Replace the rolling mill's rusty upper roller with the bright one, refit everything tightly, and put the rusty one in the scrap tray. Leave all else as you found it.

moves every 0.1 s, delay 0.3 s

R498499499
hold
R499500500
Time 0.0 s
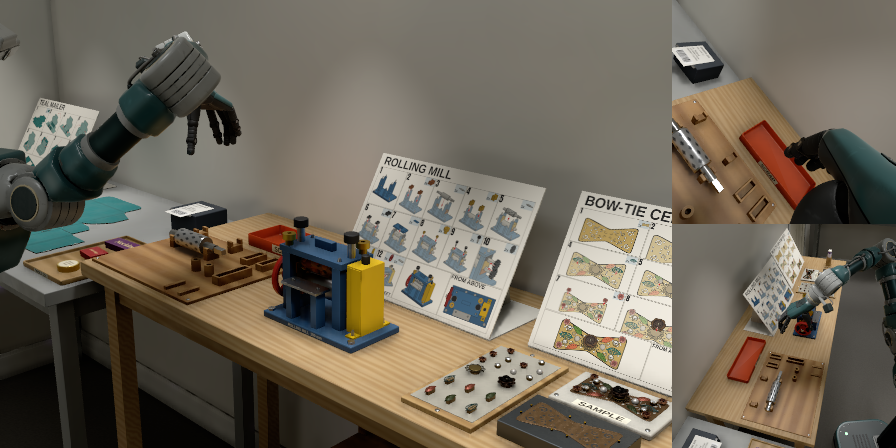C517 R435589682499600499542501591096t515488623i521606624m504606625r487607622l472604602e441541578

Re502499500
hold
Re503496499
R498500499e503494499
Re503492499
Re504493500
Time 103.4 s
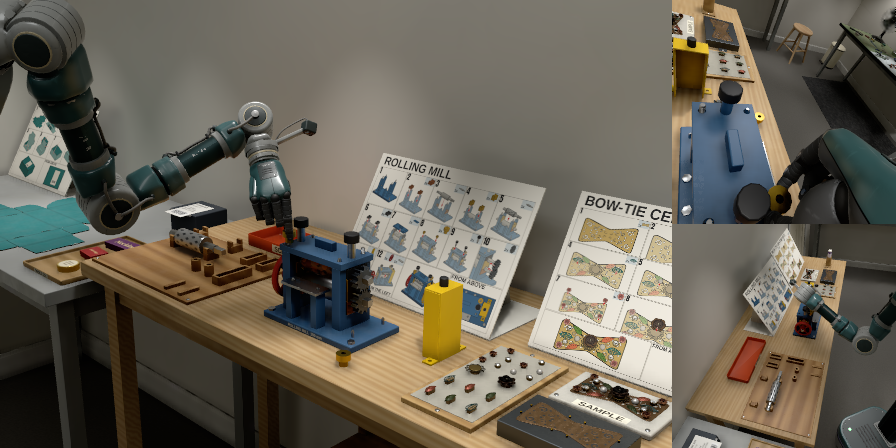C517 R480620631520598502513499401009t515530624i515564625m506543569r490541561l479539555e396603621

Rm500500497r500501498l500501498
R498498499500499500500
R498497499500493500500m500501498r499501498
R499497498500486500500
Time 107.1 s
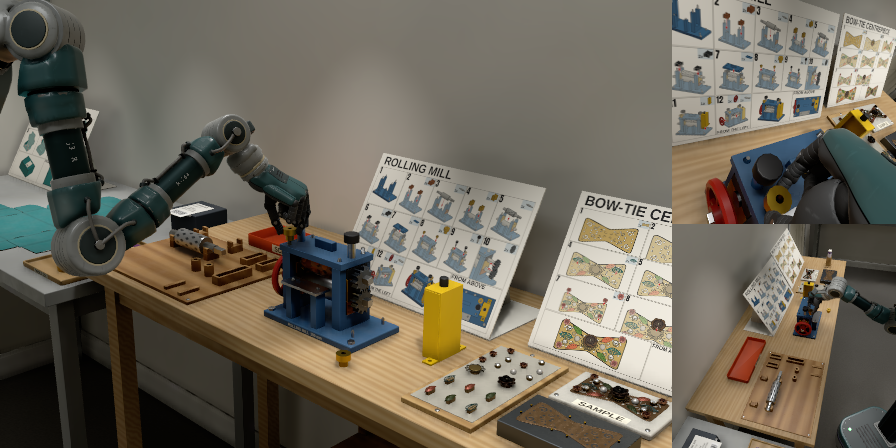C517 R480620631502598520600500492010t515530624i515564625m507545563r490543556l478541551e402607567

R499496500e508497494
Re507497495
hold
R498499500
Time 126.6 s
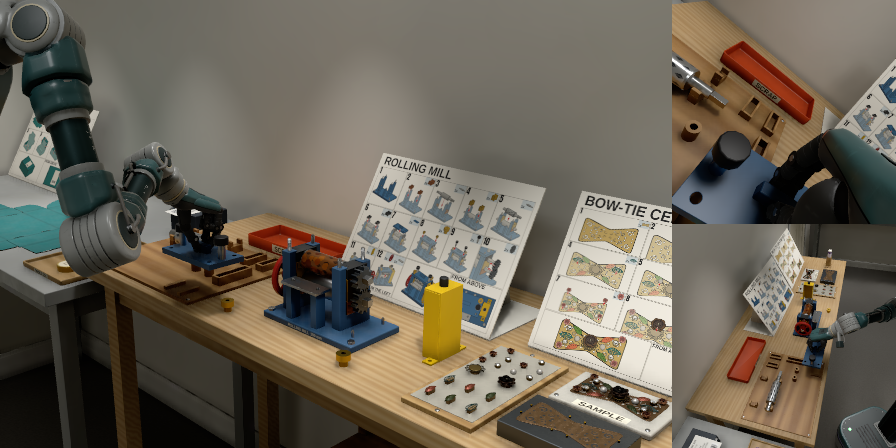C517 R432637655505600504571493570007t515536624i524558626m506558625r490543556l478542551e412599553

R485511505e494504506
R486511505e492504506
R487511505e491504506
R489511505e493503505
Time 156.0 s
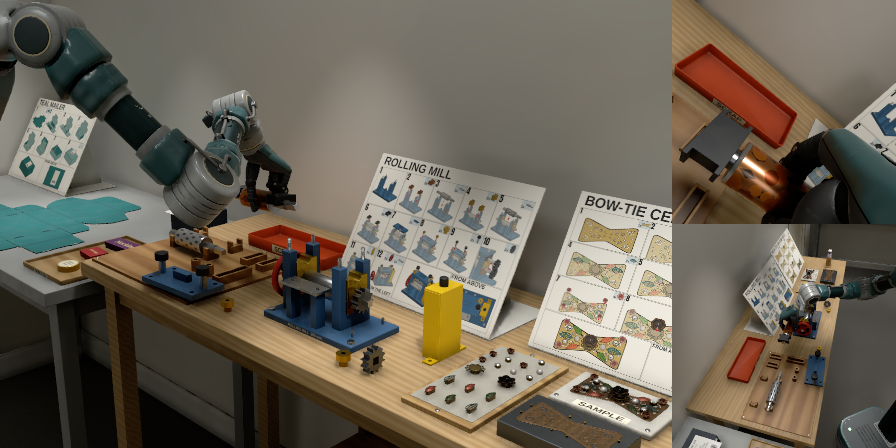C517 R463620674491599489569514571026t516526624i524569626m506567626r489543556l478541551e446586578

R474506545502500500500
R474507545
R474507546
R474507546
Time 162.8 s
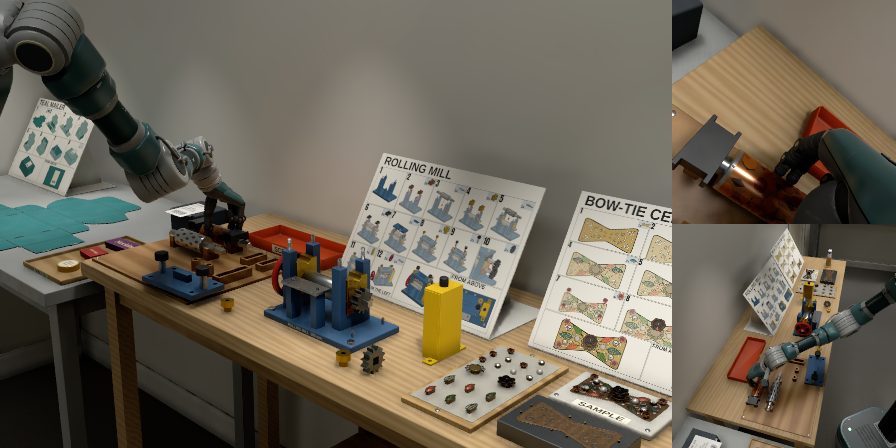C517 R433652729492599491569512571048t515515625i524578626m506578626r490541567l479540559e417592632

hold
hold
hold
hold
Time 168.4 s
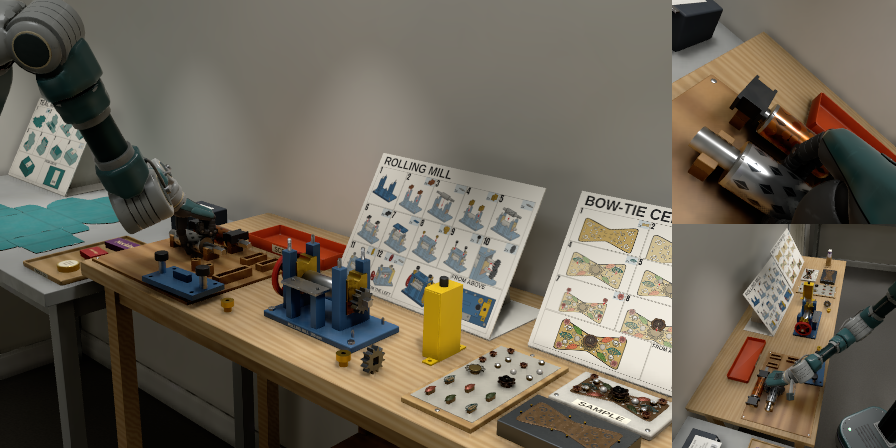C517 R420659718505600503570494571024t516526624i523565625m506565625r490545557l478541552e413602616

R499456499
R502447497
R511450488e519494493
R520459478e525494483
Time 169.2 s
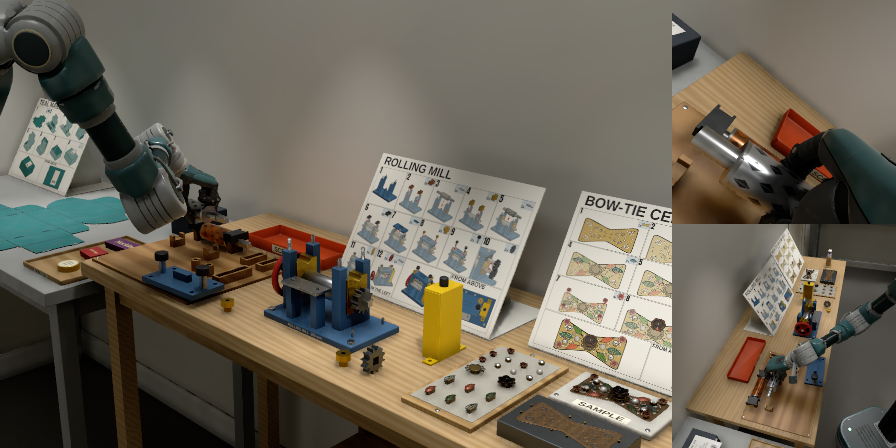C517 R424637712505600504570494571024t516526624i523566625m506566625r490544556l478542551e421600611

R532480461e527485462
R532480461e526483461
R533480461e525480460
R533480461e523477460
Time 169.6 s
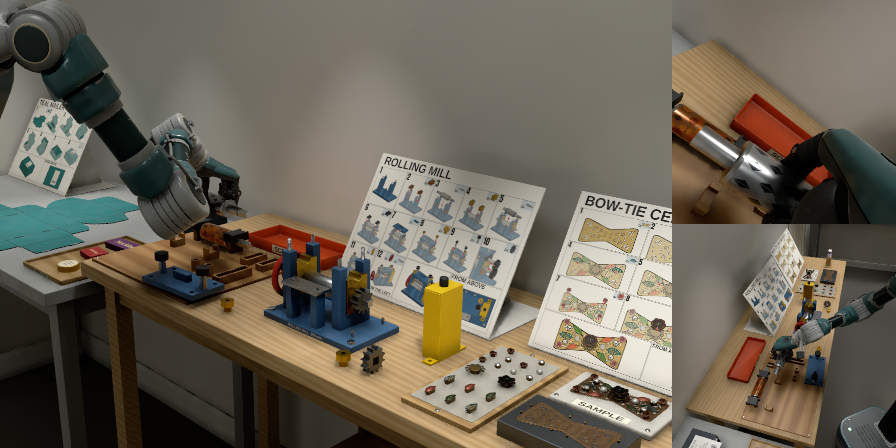C517 R439629696505600504570494571024t516526624i523566625m506566625r490544556l478542551e433597595

R532482460t499520494m500491496r500499499e520475459
R532483459e516474458
R533485459e511475459
R533487459499500500500e505476460
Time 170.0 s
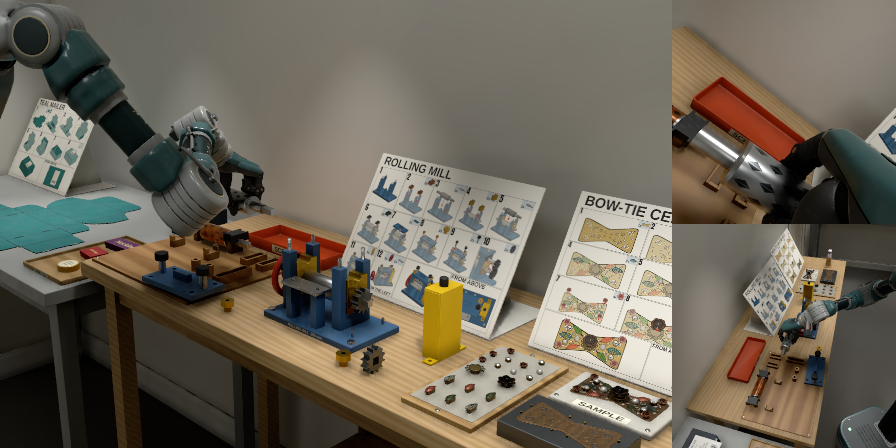C517 R453623679505600504570494571024t516526624i523566625m506566625r490544556l478542551e443589577

R533489458e500478462
R533490458499501501500e497480464
R533492458498501501500e494483467
R533494458498500501500e493484471
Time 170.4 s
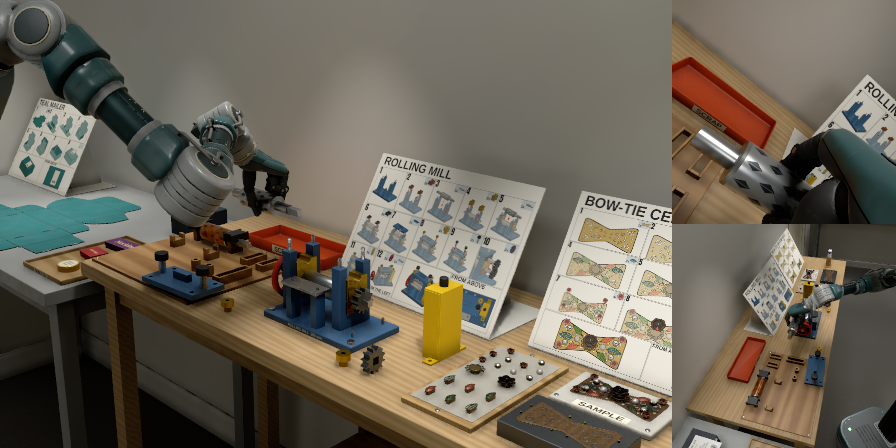C517 R468619662504600503570495571024t516526624i523565625m507565625r490544556l478542550e447579559

R533495457498500501500e492485473
R533495457499500501500e493484476
R532495458499500501500e493487480
R530499460498500501500e489500487
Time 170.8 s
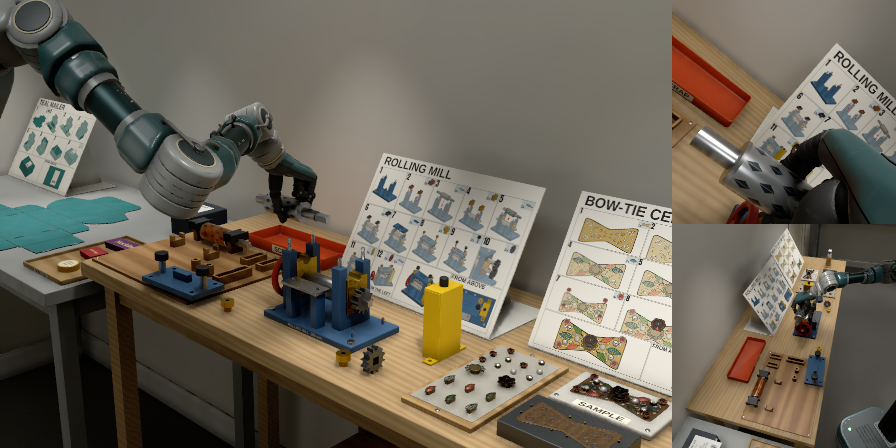C517 R482617644502600501570498571024t516526624i523565625m507565625r490544556l478542550e444572545

R521510471e489508496
R511521484e493509501
R503524495e497507504
R500519500e500506505
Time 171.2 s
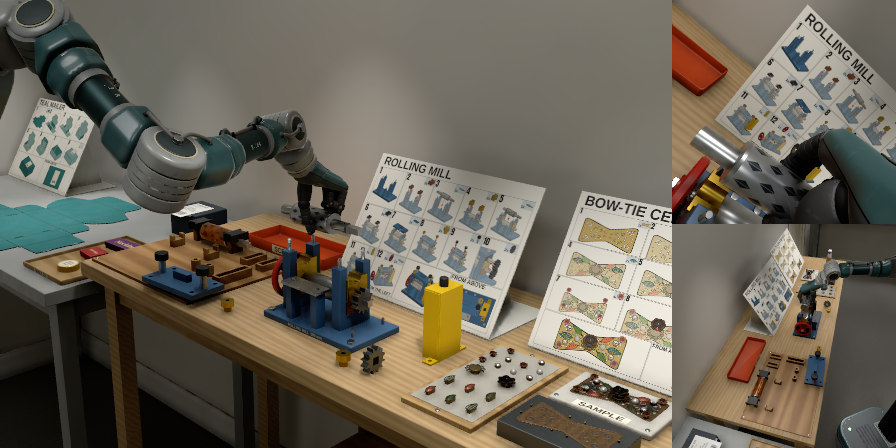C517 R496618626501600498570501571024t516526624i523565625m507565625r490544556l478542550e440568536

R499509501e501503504
Re502500502
hold
hold
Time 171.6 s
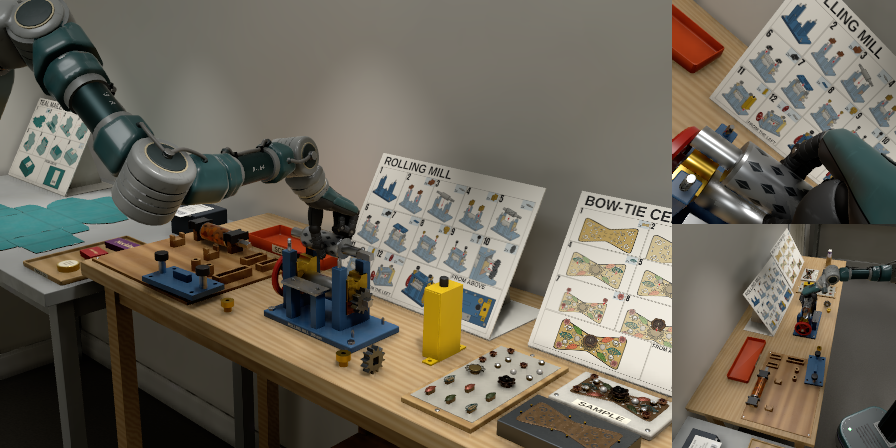C517 R500629622500600498570501571024t515526624i523565625m507566625r490544556l478542550e437572537

R498495500
hold
R498495501
hold
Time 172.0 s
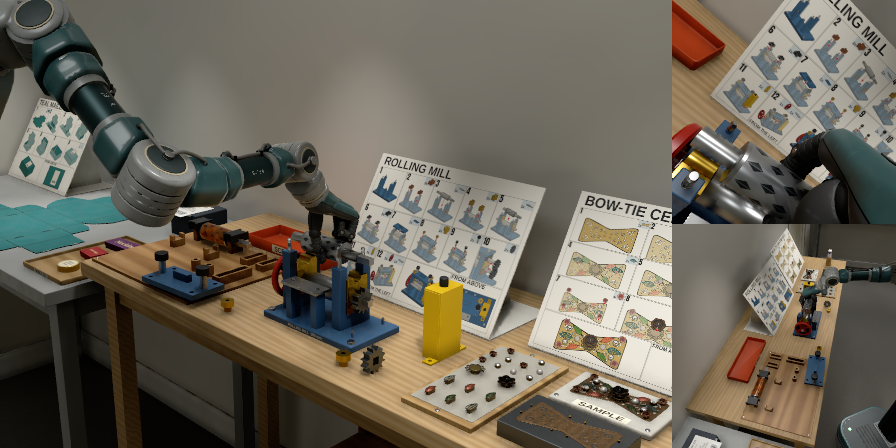C517 R500630622501600498570501571024t515526624i523565625m507566625r490544556l478542550e436572537

Ri499490497m499490495
R498495500
hold
R498496500500500501500
R498500500497501503500
R499506500495501505500
R499511501497500504500
R499513500499500502500
R498507499
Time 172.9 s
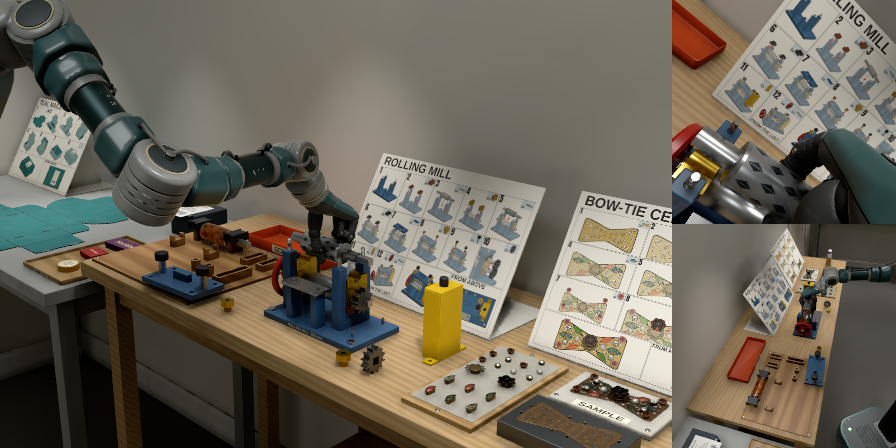C517 R499630622499600496570504571024t515526624i523565625m506565625r490544556l478542550e437572538

hold
hold
R499495500
R499497500
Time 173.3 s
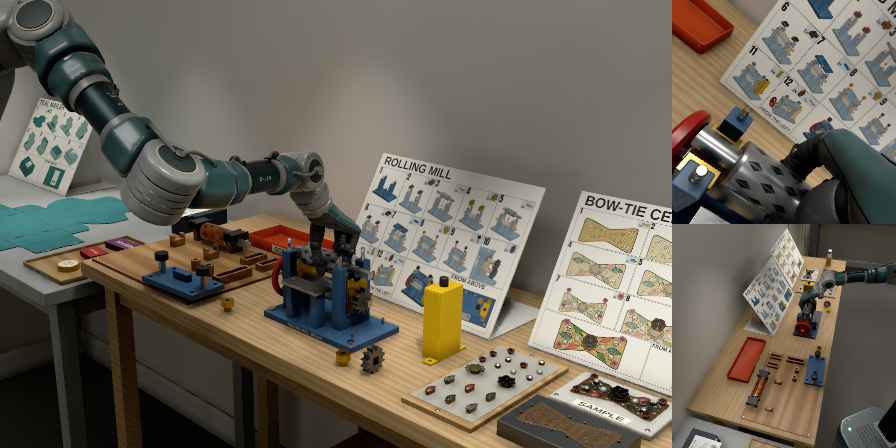C517 R499637622495600492570509570024t515526624i523565625m506565625r490544556l478542550e439573540

R499499500
R499500500
R498500500501500500500
R498500500
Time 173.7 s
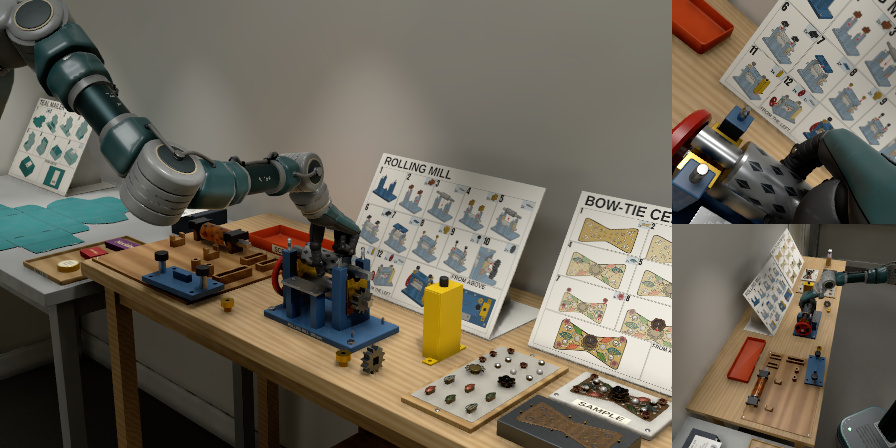C517 R499637622495600492570509570024t515526624i523565625m506565625r490544556l478542550e439573540

R498500500
R498500500
R498500500
hold
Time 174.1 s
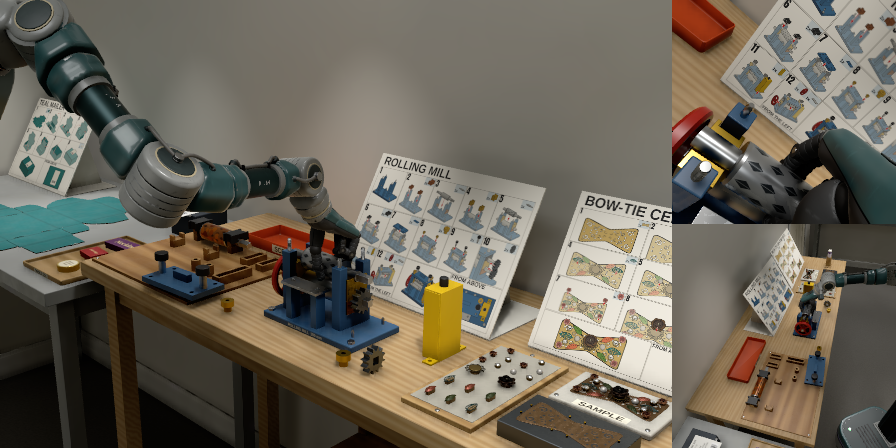C517 R499639622495600493570508571024t515526624i524565625m506565625r490544556l478542550e438574540

R499500499
hold
R499496500
hold
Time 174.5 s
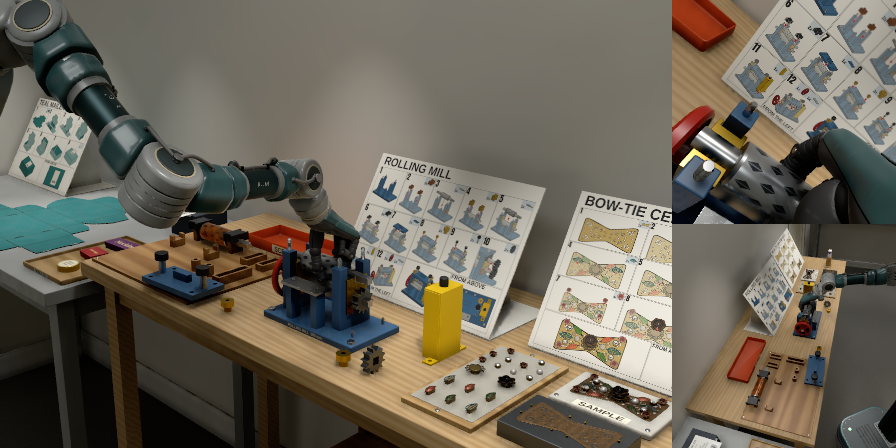C517 R499639622496600493570508571024t515526624i524565625m506565625r490544555l478542550e438574541

hold
hold
hold
hold
R498500500t500515496i499493498m500493497
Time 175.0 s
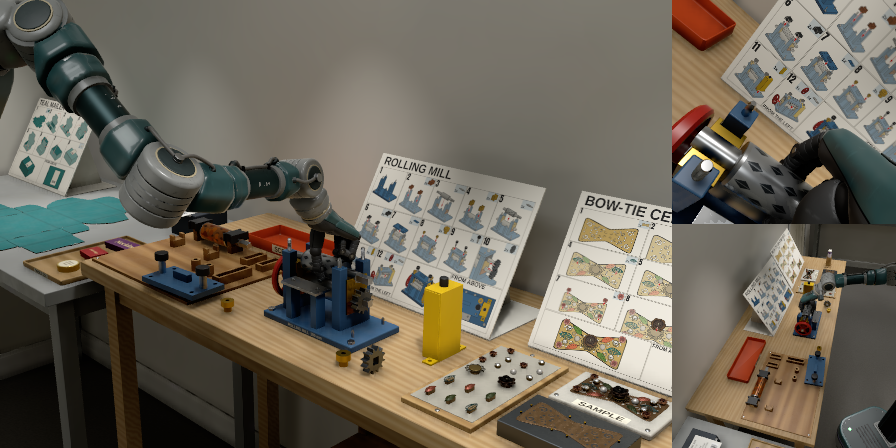C517 R499639622495600493570509571024t515526624i524565625m506565625r490544555l478542550e439574541

Rt500505499i500497499m500498499
R498499499t500499500i500501500m500501500
Rt500499500i500501500m500501500
Rt500499500i500502500m500502500
Rt500499500i500502500m500502500
Rt500495500i500506500m500506500r500499501l500499501
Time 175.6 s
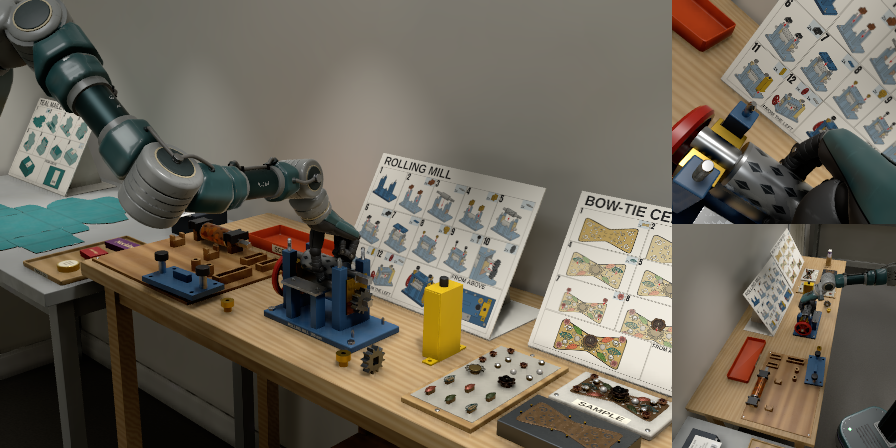C517 R499639622495600493570508571027t515524624i524566625m506566625r490544555l478542550e438574541

Rt500489500i500512500m500512500r500497503l501497503
Rt500492500i500510500m500510500r500498507l500499504
Rr500498506l500499503
Ri500501500l501500505
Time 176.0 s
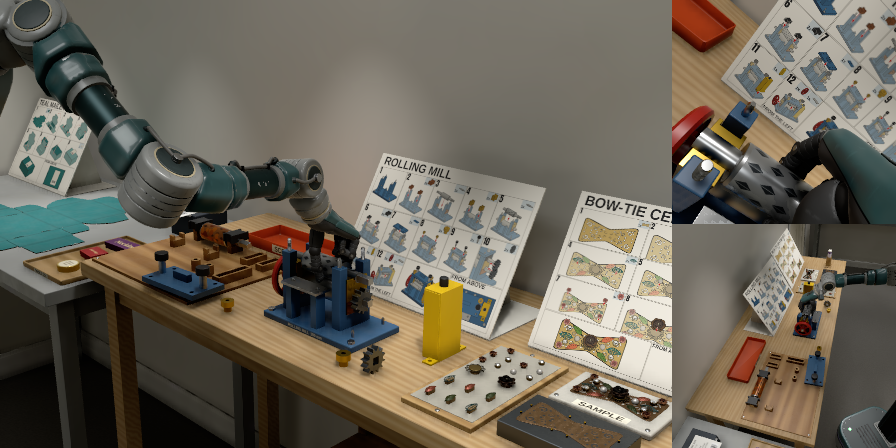C517 R499639622495600493570508571033t515522624i524570625m506570625r490543556l478541551e438574541

Rr500500505
R499500500r500500505l501500504
R499493500r499500506l500500502
R498485499r499500506
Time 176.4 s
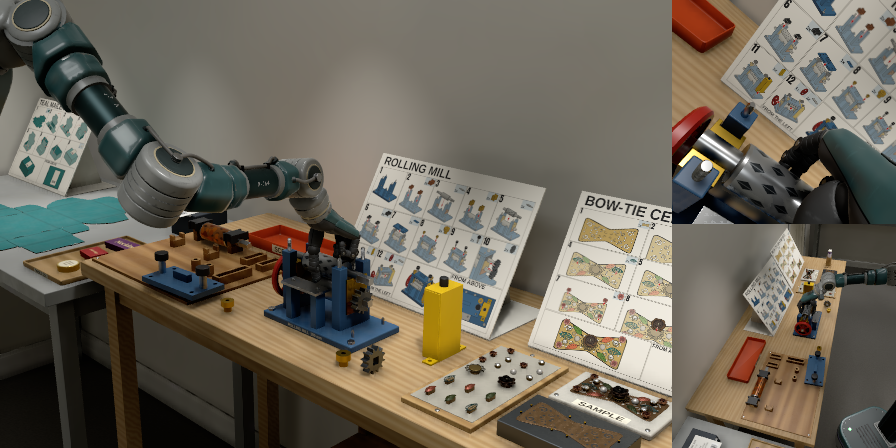C517 R499639622495600493570508571051t515514624i524580625m506580626r490540562l478539555e439574541

R499475500r500500502
R499471500r500500498
R498472500r500500498
R498478500r500500498
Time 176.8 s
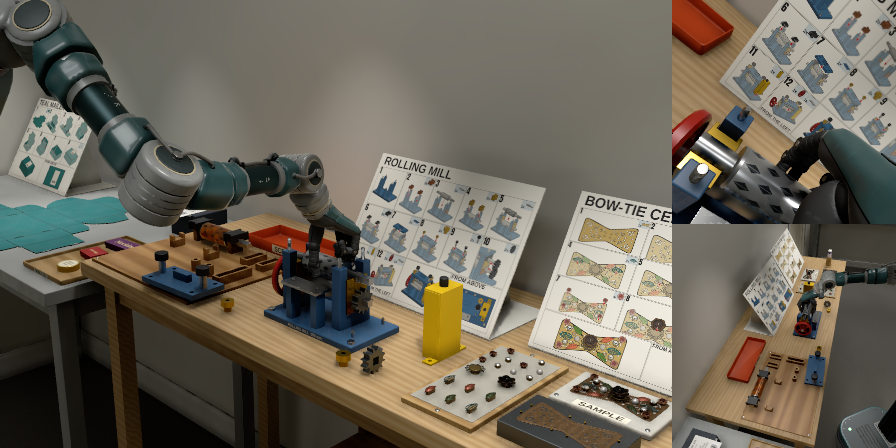C517 R499636622495600493570508570051t515514624i524580625m506580626r490540569l479539559e439573540

R499487501
hold
hold
hold
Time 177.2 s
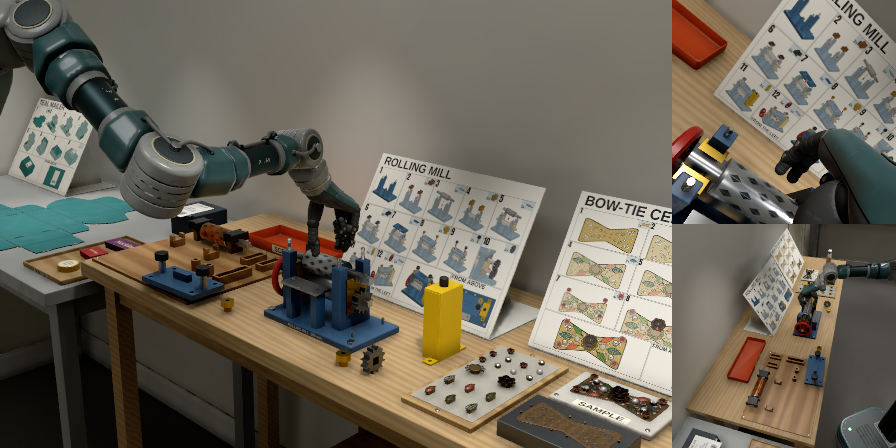C517 R499625622495600493570508571051t515514624i524580625m506580626r490540567l479539559e440570538

hold
hold
R500500501
hold
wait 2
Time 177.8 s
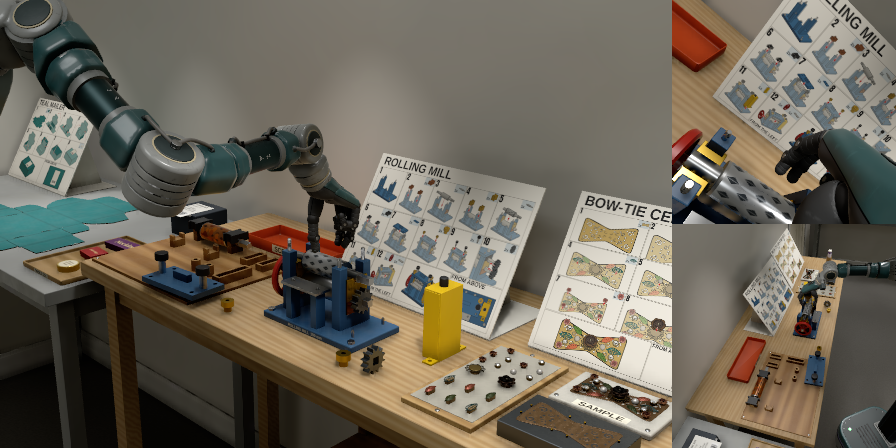C517 R499624622495600493570508571051t515514624i524580625m506580626r490540567l479539559e440569538

R500505499503500498500t500499500i500502500m500501500
R501511498506500496500
R500517498505500496500i500501500
R499519499t500499500
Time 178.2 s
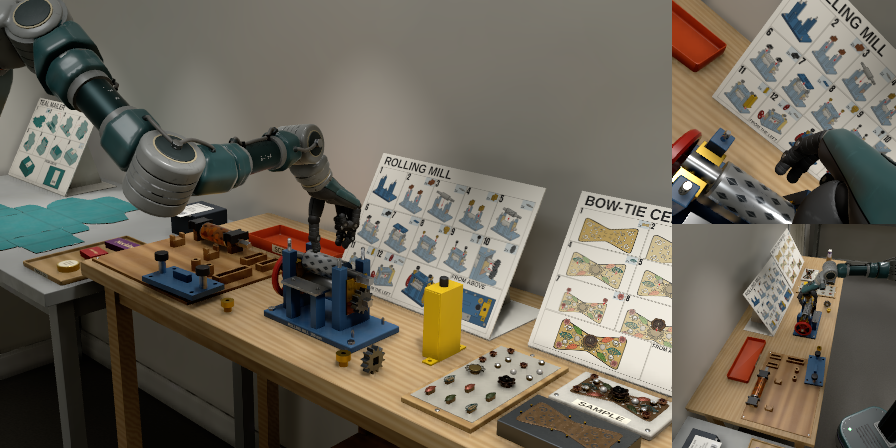C517 R499624622495600494570508571051t515514624i524580625m506580626r490540567l479539559e440569538

R499519500
R500515501
R499509501
hold
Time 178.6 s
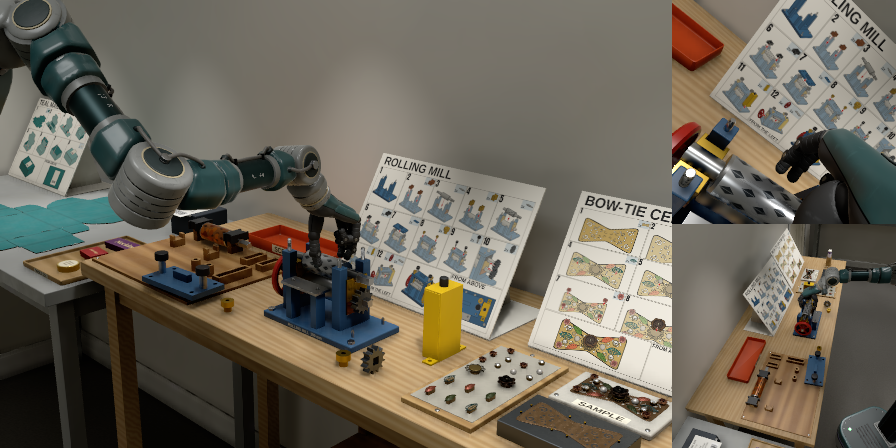C517 R500632622499600499571501571053t515513624i524581625m506581626r490540567l479539559e436574537

hold
R499499500
Rt500503500i500497500m500497500
Rt500505500i500495500m500495500
Rt500505500i500495500m500495500
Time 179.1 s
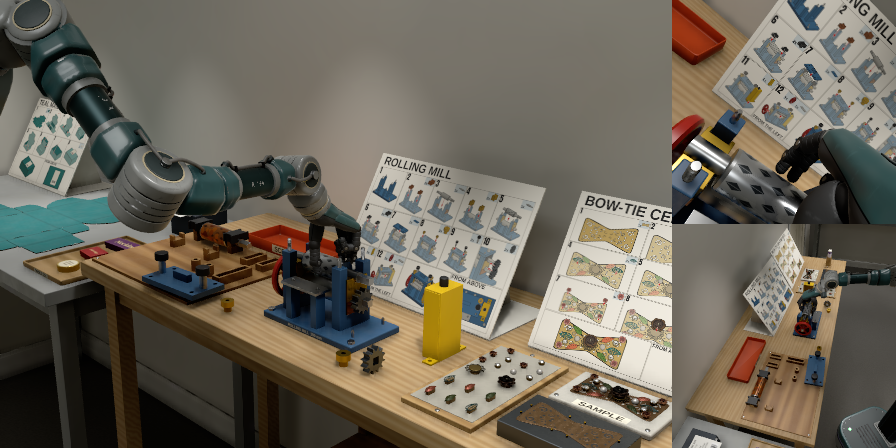C517 R500635622499600499571501571054t515512624i524581625m506581626r490540567l479539559e435575538

Rt500504500i500495500m500495500
Rt500504500i500495500m500495500
Rt500504500i500495500m500495500
Rt500504500i500498500m500499500
